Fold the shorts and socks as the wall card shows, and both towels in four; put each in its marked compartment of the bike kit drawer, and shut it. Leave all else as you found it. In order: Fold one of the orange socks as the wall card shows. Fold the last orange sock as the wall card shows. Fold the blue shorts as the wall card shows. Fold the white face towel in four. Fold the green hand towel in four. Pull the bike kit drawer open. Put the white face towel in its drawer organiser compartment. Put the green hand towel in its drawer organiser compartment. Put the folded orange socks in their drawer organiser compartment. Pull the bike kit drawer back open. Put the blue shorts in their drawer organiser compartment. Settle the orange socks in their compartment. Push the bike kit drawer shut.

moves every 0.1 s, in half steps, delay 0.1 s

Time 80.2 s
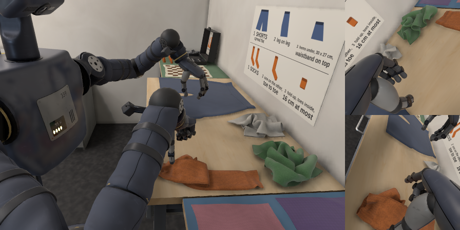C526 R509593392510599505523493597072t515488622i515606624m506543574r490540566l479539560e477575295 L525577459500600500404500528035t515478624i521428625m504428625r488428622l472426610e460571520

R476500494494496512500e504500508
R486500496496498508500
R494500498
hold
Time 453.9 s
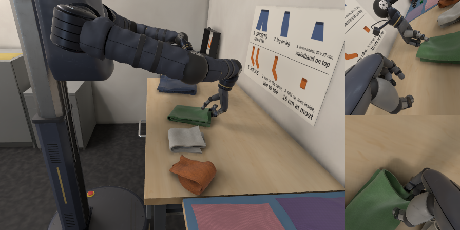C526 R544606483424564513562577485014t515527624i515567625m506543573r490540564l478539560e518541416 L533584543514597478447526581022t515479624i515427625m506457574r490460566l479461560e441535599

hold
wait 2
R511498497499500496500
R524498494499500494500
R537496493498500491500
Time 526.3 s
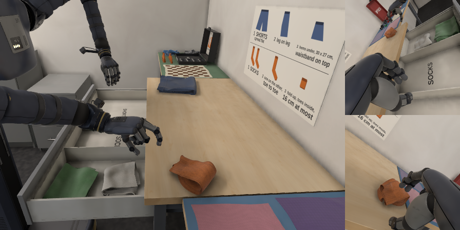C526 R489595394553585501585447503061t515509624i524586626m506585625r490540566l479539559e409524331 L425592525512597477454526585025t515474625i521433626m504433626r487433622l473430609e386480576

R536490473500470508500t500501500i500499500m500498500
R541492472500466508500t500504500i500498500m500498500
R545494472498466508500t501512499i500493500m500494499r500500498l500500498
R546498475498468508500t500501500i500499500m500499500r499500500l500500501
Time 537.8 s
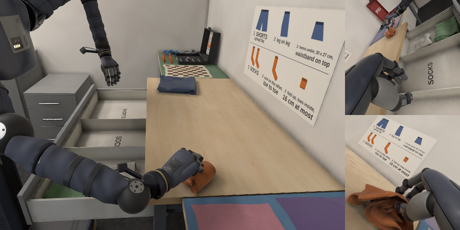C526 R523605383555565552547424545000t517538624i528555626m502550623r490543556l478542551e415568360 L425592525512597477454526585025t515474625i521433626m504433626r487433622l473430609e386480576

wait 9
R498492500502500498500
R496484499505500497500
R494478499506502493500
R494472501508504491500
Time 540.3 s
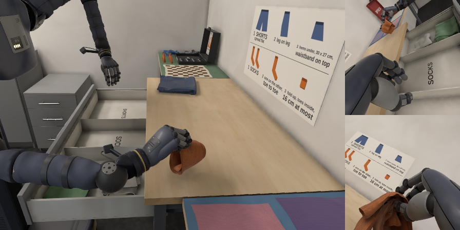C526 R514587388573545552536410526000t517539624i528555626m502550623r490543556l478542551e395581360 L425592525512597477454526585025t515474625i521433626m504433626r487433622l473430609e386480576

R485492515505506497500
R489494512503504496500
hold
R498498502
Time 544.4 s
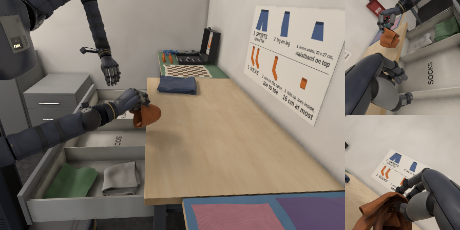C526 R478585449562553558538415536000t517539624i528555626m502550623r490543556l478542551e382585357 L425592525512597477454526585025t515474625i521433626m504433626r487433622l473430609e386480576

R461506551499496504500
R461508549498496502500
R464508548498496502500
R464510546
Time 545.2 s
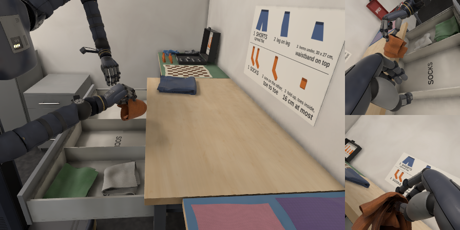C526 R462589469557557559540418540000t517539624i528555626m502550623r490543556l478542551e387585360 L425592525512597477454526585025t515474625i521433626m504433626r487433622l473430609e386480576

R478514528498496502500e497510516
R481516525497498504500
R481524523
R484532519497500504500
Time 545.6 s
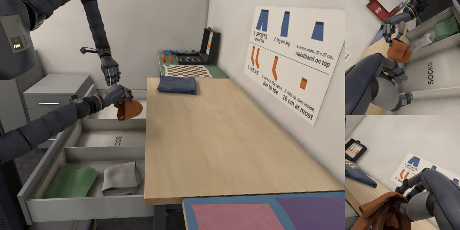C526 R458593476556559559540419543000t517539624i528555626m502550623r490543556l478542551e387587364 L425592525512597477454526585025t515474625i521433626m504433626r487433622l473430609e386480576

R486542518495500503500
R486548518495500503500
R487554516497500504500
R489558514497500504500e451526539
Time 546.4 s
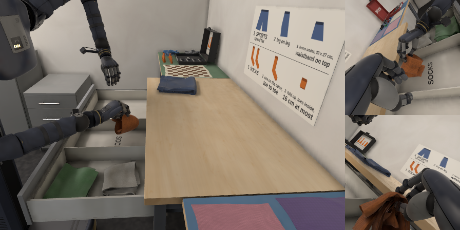C526 R453615482553564556544423546000t517539624i528555626m502550623r490543556l478542551e372596378 L425592525512597477454526585025t515474625i521433626m504433626r487433622l473430609e386480576

R498518500
hold
hold
hold
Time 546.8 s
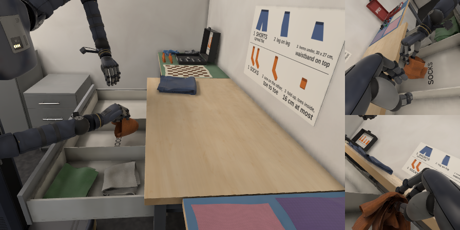C526 R452618482552565555545424547000t517539624i528555626m502550623r490543556l478542551e365597384 L425592525512597477454526585025t515474625i521433626m504433626r487433622l473430609e386480576

hold
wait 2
R500500500
hold
hold
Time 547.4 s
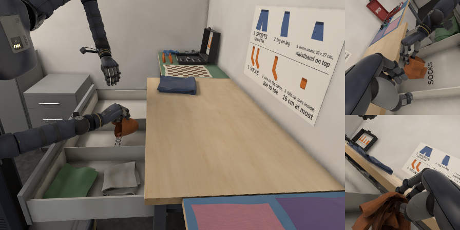C526 R453618482552565555545424547000t517539624i528555626m502550623r490543556l478542551e365597384 L425592525512597477454526585025t515474625i521433626m504433626r487433622l473430609e386480576

hold
hold
hold
hold
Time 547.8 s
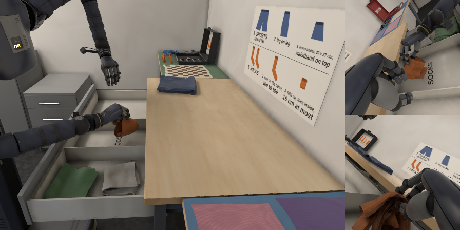C526 R452618482552565555545424547000t517539624i528555626m502550623r490543556l478542551e365597384 L425592525512597477454526585025t515474625i521433626m504433626r487433622l473430609e386480576

R501504504
R504512509498500502500
R508520512
R510522510498500502500
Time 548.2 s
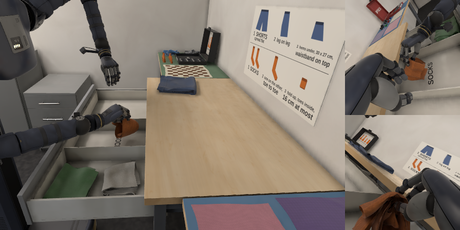C526 R453620483552566555545424548000t517539624i528555626m502550623r490543556l478542551e366597385 L425592525512597477454526585025t515474625i521433626m504433626r487433622l473430609e386480576

R504526511
R505524505498500502500
R500526502497500504500
R501522496495500503500
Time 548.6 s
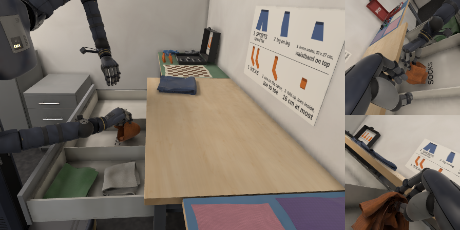C526 R454625485551567554546426549000t517539624i528555626m502550623r490543556l478542551e361598395 L425592525512597477454526585025t515474625i521433626m504433626r487433622l473430609e386480576

R496524491495500505500e507500485
R493522486e506498481
R489522483497500504500e503498478
R490520481495500505500e503498476
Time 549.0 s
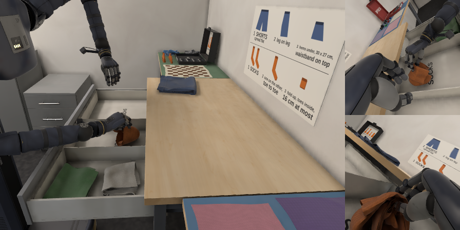C526 R453631483549570552548429551000t517539624i528555626m502550623r490543556l478542551e362598393 L425592525512597477454526585025t515474625i521433626m504433626r487433622l473430609e386480576

R491520482493500505500e513498466
R493520486495500505500e534494452
R492518488494500507500e556488438
R491520484493500507500e566480436
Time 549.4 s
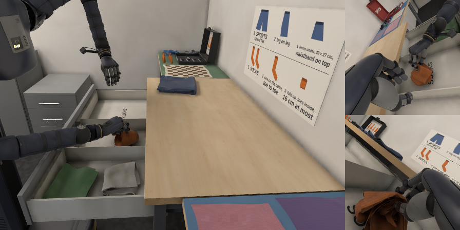C526 R451635480546574549551433554000t517539624i528555626m502550623r490543556l478542551e365598386 L425592525512597477454526585025t515474625i521433626m504433626r487433622l473430609e386480576

R492520480493500507500e554480448
R493518482495500505500i492484493e534486466
R492514488495500505500e521490480
R495510493i493483493e515492487
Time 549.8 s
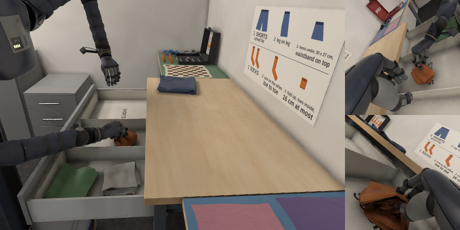C526 R449639476543578545554438557000t516539623i525556626m502550623r490543556l478542551e376594375 L425592525512597477454526585025t515474625i521433626m504433626r487433622l473430609e386480576

Re508496491
R500502498i497481492
hold
hold
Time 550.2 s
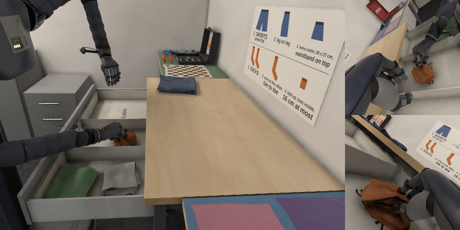C526 R449640475542579545554439557000t517539624i526555626m502549623r490543556l478542551e377593374 L425592525512597477454526585025t515474625i521433626m504433626r487433622l473430609e386480576

Ri492484493
hold
hold
R498506498i496482492
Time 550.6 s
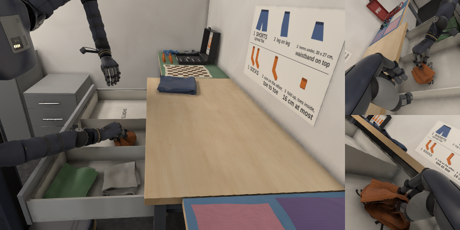C526 R449640475542579545554439557000t516539623i523556626m502549623r490543556l478542551e377593374 L425592525512597477454526585025t515474625i521433626m504433626r487433622l473430609e386480576

R496512497e475508513
R495514497e465510519
R496514497e457512528
R498512500e435520548
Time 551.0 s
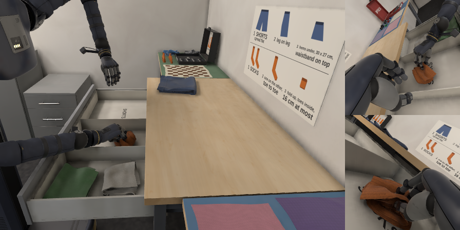C526 R448643475542579545554439557000t517539623i526555626m502549623r490543556l478542551e371595378 L425592525512597477454526585025t515474625i521433626m504433626r487433622l473430609e386480576

R495516495e427516558
R495512493e453508537
Re483502513
hold
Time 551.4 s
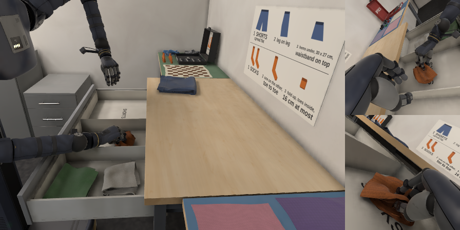C526 R448645474542579545554439557000t517539623i526555626m502549623r490543556l478542551e362597385 L425592525512597477454526585025t515474625i521433626m504433626r487433622l473430609e386480576

hold
hold
R500504498500498502500e491502502 B500500500
Re440512504
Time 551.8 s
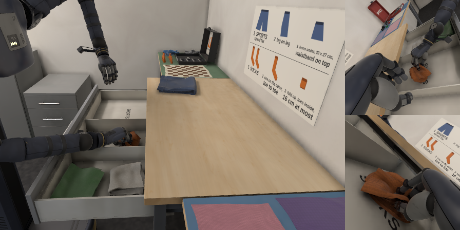C526 R457646472549581534554442561000t517540623i527555626m502549623r490543556l478542551e377594380 L421592529514596476453528584025t515474625i521433626m504433626r487433622l473430609e385480577

R431488508537494520500 L532498458503502503500
Rt498512494i492468490
R454482505 L515496458
R521530469493500494500t498513493 L518504481 B500500500
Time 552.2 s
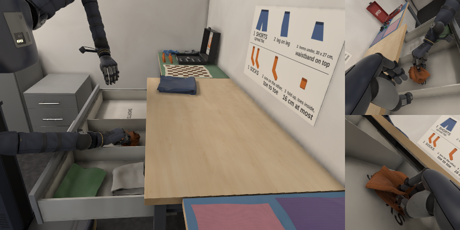C526 R451647473543582537557443559000t520551619i525563628m503547622r490543556l478542551e366596383 L422591526513596476455527585025t515474625i521433626m504433626r487433622l473430609e387480576

Rm502494497e570488459
R518528483e446516536 L541520517499496504500 B501500499
R426510584561504542500i496463489l498496500e405536551 L541518507499498504500 B500500500
R391508586t497505497i496460488m501494497l498496500 L520498482502502502500
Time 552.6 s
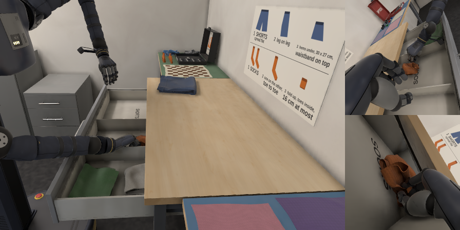C526 R472650459561579510545455577000t521559616i524577629m505546621r491543557l480547552e390589371 L423593529513596476452527584025t515473625i521433626m504433626r487433622l473430609e385481577

Rl498496500 L502490462
Ri494465489l499497500
R534512474501512496500t495509495m499496498l500499499e521502525 L497502493502500502500 B500500501
R566514477e553486509 L502510529498500502500
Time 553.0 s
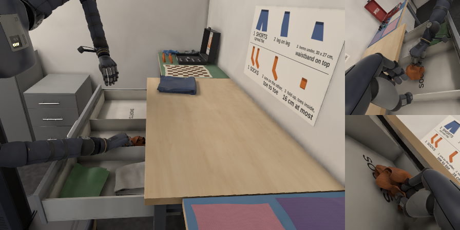C526 R461648461552582525548448571000t524553619i530563628m506541619r491543556l480544552e387590371 L423590520512597479454524586025t515473625i521433626m504433626r487433622l473430609e386479575

R556518485t495513494e510498508
R519522488
Ri488474491
Rt495514493i488474491m499498499
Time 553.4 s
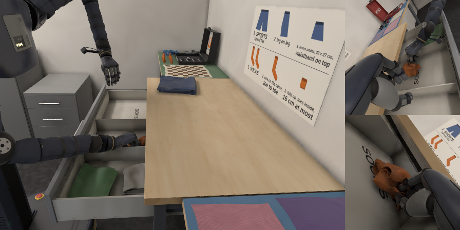C526 R469648461556581518548450572000t524553619i531562628m506541620r490543556l478543551e390589371 L424593528511596476454526585025t515473625i521433626m504433626r487433622l473430609e386479576

Rm499497499l500499499
Rt496515492
hold
Rm499496498 L504504501
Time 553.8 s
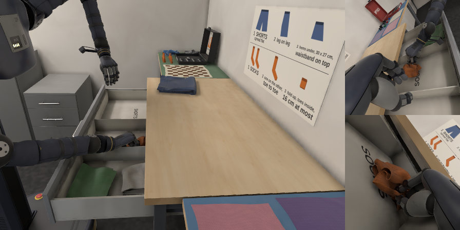C526 R468648461557580518547450572000t522552620i532559628m506542621r490543555l479543551e390589372 L424592526512597477454526585025t515473625i521433626m504433626r487433622l473430609e386479576

R502524482499500504500i487476491
hold
Rt496516491
Rt496517491i486475491m499495497
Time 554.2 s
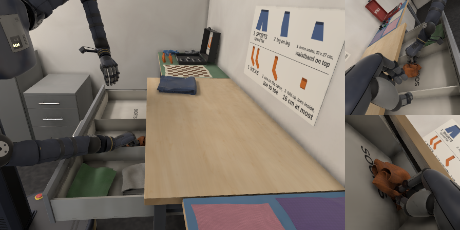C526 R468648461557580519548450572000t523552620i533559628m506542621r491543555l479543551e390589372 L424592525512597477454526585025t515473625i521433626m504433626r487433622l473430609e386479576

hold
hold
hold
hold
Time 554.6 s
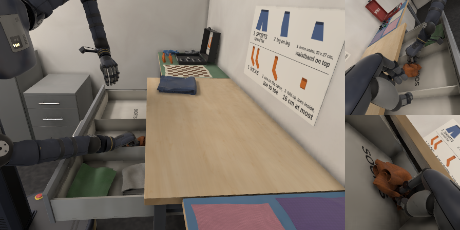C526 R468648461556581519547450572000t520551620i530559628m505540620r490543555l479543551e390589372 L424592525512597477454526585025t515473625i521433626m504433626r487433622l473430609e386479576

hold
hold
hold
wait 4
R502516490t498513493i490478492m500500499r499500501l500499500
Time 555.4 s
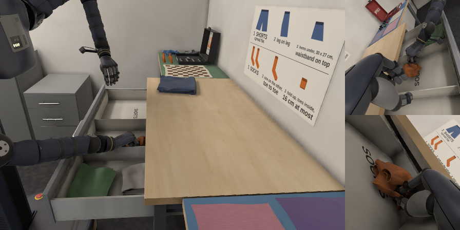C526 R468648461556581519547450573000t520551620i530559628m505540620r490543555l479543551e390589372 L424592525512597477454526585025t515473625i521433626m504433626r487433622l473430609e386479576

R500508498t496495500i493492497m501515504r500498503l501497503
R499502506t495474504i494509499m501531506r500498505l501496505
R498496512t496472504i495517499m501535506r500499506l501497506
R498488518t494463504i496513497m502533504r500499505l500499506
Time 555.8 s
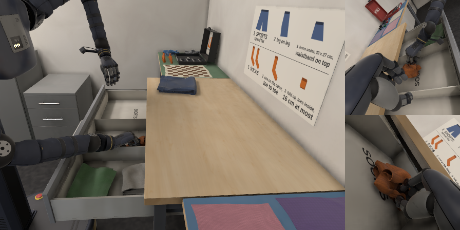C526 R467647462555581518548451572004t519541622i526562627m505557623r490540560l479540555e391588372 L424592525511597477454525585025t515473625i521433626m504433626r487433622l473430609e386480576

R497484522t497478501i497515497m501520500
R496486520t498483500i497510497m501512500r500500502
R495486515m501507500r500500502 L498500500
R498490510t501498500m500502500
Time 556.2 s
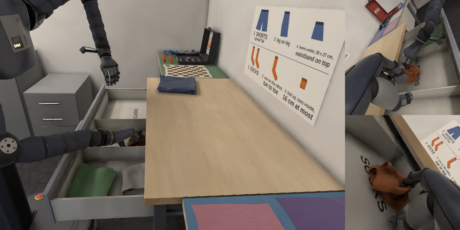C526 R466644466555581518548451573055t514512624i522581624m507584625r490540564l479539559e394587373 L424592525511597477454525585025t515473625i521433626m504433626r487433622l473430609e386479576

Rt501505500i499500500m500499500r500500502
R500500500t501507500i500498500m500497500
Ri500497501m500495500
Ri501497501m501494500
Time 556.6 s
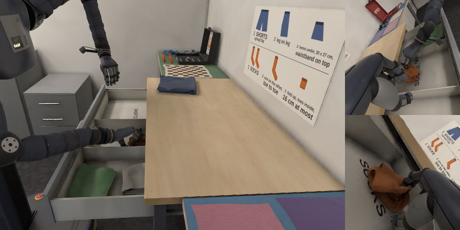C526 R466643467555581518548451573051t515516624i522581624m506583625r490540566l479539560e395587373 L424592525511597477454525585025t515473625i521433626m504433626r487433622l473430609e386479576

Ri501497501m501494500
Ri501498501
Rm500496500
Ri500499501
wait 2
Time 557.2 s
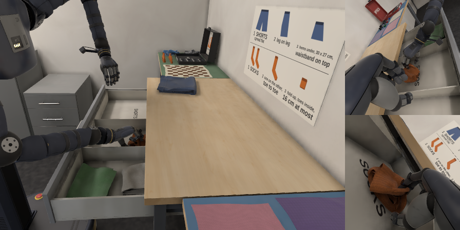C526 R466643467555581518548451573043t515517624i524576626m507575625r490540566l479539560e395587373 L424592525511597477454525585025t515473625i521433626m504433626r487433622l473430609e386479576

Rm500499501
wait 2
R497496497i500501500m499500500
R491490494
R488482491m499501499
R486478491m500501499 L500500498
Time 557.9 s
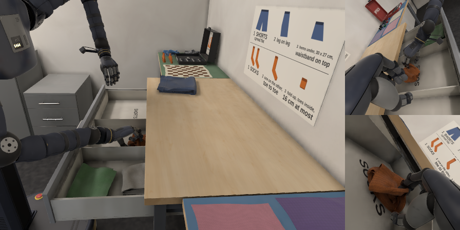C526 R466642466555581518548451573043t515517624i524576626m506575626r490540566l479539560e395587372 L424592525511597477454525585025t515473625i521433626m504433626r487433622l473430609e386479576

R483476492
R483476492502502502500
R485474493505504503500
R487474493509504506500
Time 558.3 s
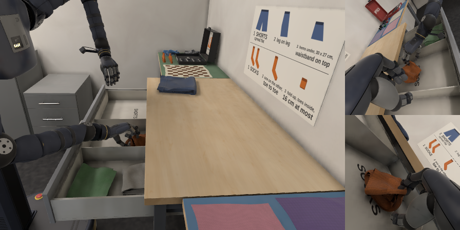C526 R462637465555582518549451572044t515517624i524576626m506576625r490540566l479539560e395585367 L424592525511597477454525585025t515473625i521433626m504433626r487433622l473430609e386479576

R487476493509506508500 L500500500
R488474491509506508500
R487474493511506506500
R487474493511506506500
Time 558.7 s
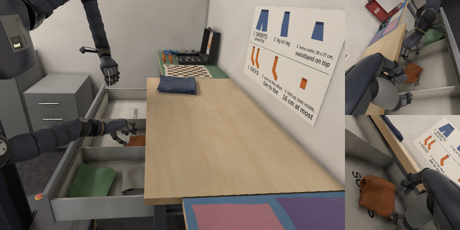C526 R459631463551583521554449567044t515517624i524576626m506576625r490540566l479539560e394583363 L424592525511597477454525585025t515473625i521433626m504433626r487433622l473430609e386480576

R489476496509506508500
R490478498507506506500e490500492
R492482498505504503500e489502496
R494488499505502503500
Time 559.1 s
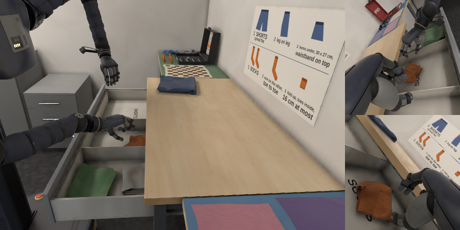C526 R456626462549584525560447560044t515517624i524576626m506576625r490540566l479539560e392583360 L424592525511597477454525585025t515473625i521433626m504433626r487433622l473430609e386479576

R498494498
hold
hold
R498490498500500502500 L488502499498494502500t500501500i500498500m500498500r500498500l500499500
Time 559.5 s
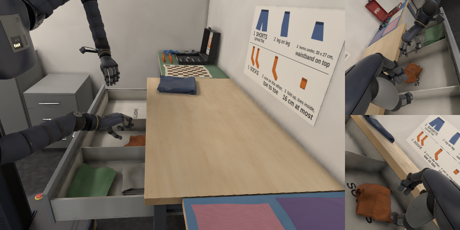C526 R456624462548584526561447559044t515517624i524576626m506576625r490540566l479539560e391582360 L424592525511597477454525585025t515473625i521433626m504433626r487433622l473430609e386480576

R497480493 L472506496496484501500
R497472487499502504500 L457512493494476501500r500499500
R495464485499500506500 L447516491491470502500
R497460483499500506500 L444520486489468502500e384574555
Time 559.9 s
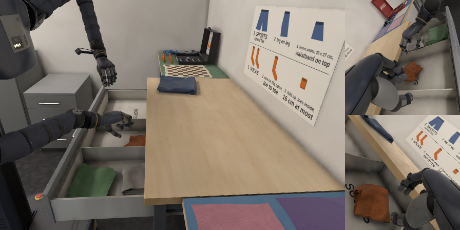C526 R455621460546585526563448558044t515517624i524576626m506576625r490540566l479539560e393580357 L419594524513596476445527579028t515474625i521431626m504431626r487431622l473430609e377484583

R498462481499500506500 L445522482489468502500e383582541
R500464480501500506500 L447524479489468504500e405574525
R501464478501500506500 L451526473487468503500e446558513
R503464478499500506500e528460473 L450530475489468502500e470550508
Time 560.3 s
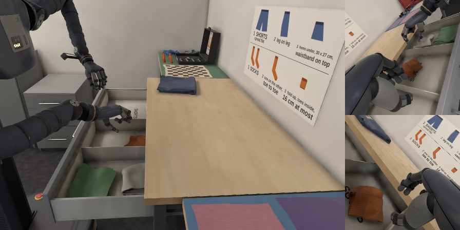C526 R454612457542587526565451559044t515517624i524576626m506576625r490540566l479539560e397574352 L407598521518594471427532560028t515474625i521431626m504431626r487431622l473429609e353501592

R503466478499500506500e560430470 L451532479491468502500
R505468478501500506500e582402472 L452534477492470500500
R505470477499502506500e584388479 L450536475490472498500
R503470474499502506500e580378490 L449538471489472496500
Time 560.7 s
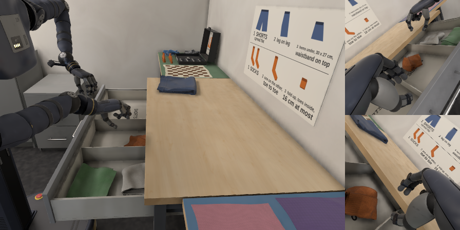C526 R455604451538589526567454558044t515517624i524576626m506576625r490540566l479539560e413554345 L395606514525592469414536536028t515474625i521431626m504431626r487431622l473429609e343518593

R504470472499500506500e570372498 L450540467489472494500
R506470471499500506500e558374506 L455544464489470494500
R507470469498500508500e545378512 L461548463489470496500
R509472467498502508500e530388511 L473552464489474496500
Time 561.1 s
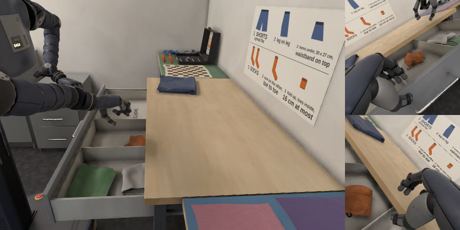C526 R456599446535590525569457558044t515517624i524576626m506576625r490540566l479539560e423534345 L386614508535588467410541515028t515474625i521431626m504431626r487431622l473429609e331533589

R509472467497502505500e518402510 L487552466491476496500
R509474469497500505500e507416508 L500552471495480497500
R508478473499500506500e498432500 L509550475497486497500
R507484477499500506500e494454501 L512540480498492500500
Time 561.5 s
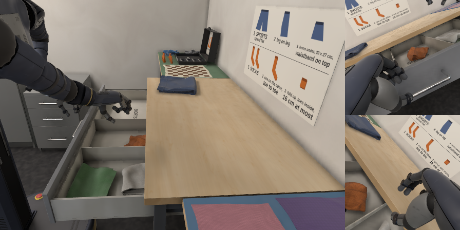C526 R457593438532592524571460558044t515517624i524576626m506576625r490540566l479539560e427512346 L383625501544584469411545496028t515474625i521431626m504431626r487431622l473429609e318551578

R506488483e494466499 L511530486500494500500
R504494491 L508518493
hold
hold
